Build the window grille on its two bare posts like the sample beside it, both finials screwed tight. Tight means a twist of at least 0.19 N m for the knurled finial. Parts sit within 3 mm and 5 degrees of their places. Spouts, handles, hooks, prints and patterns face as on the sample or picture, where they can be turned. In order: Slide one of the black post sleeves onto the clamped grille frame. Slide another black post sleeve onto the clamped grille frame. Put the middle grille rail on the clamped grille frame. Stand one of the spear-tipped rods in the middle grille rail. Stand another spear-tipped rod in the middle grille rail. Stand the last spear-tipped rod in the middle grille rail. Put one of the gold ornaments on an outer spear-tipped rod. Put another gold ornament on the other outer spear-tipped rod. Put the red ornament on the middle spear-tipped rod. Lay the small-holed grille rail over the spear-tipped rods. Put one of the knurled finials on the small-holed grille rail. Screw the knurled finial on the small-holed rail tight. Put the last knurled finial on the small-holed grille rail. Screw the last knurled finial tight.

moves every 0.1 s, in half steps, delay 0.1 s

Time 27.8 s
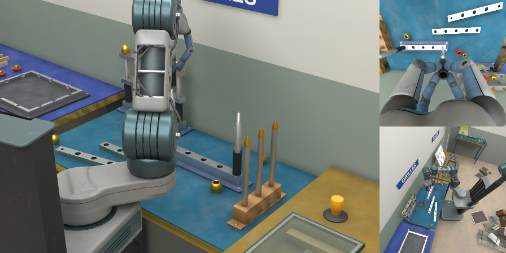C526 R485645645500600500492500600019t500483658i519500658m500522658r480500657e479588574

R500502500i490501495r509501496
R498512501i490501495r509501496
R498524501i490501495r509501496
R499540498i490501495r508501496
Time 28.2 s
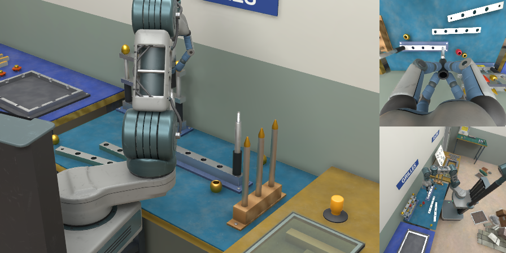C526 R484646645500600500492500600020t500483658i519500657m500522658r480500657e479588574

R501552497i490501495m499486493r508501496
R502562499502500499500t500509496i490502495r509502496
R500570500504500498500t500510495i489502495m499484492r510502495
R499572498506500495500t500511495i487502494m499483492r512502495
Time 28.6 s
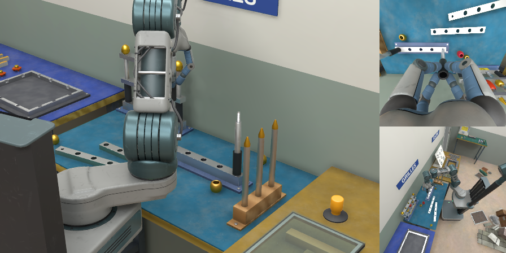C526 R485658645500600500492500600019t500483658i519500657m500522658r480500657e479589573

R499570498511500490500t500512494i486502493m499481490r513502493
R497560499519500484500i486502493m499482491r513502494
R496552497526500480500i486502493m499482491r513502494
R498548496529500477500i486502494m499482491r513502494
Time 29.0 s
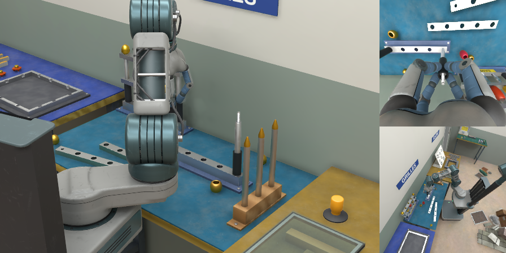C526 R484672645509599510492491599019t500484657i518500657m500522658r480500657e477589570

R498548496528500475500t500508496i492502496m499486493r509502496
R497548499528500475500i492502497m499485493r509502496
R500548500527500478500i491502497m499483492r511502495
R500550500522500482500t500509496i490502496m499481491r512502494
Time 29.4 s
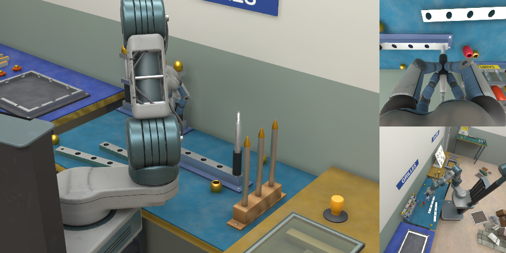C526 R484682644525593529488473596020t500484657i518500657m500523659r479500658e473588564

R501552502518500487500t500510496i489503495m499479489r514503493
R502552504512500492500i488503495m499478488r516503492
R502546504i489503496m499479489r516503492
R503536505i489503496m498479489r516503492
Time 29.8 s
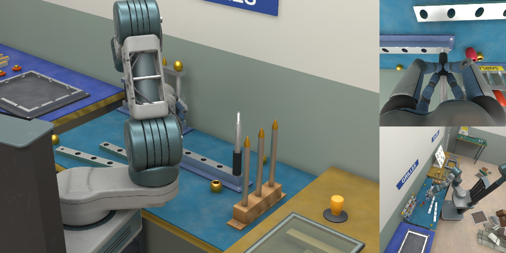C526 R484692644532587537486465593020t500485656i517500656m500523659r478500658e470589566

R503524505i490503496m498478488r516503491
R504514504i490503496m498478488r517503491
Ri490503496m498478488r516503491
Ri491503497m498478488r516503492
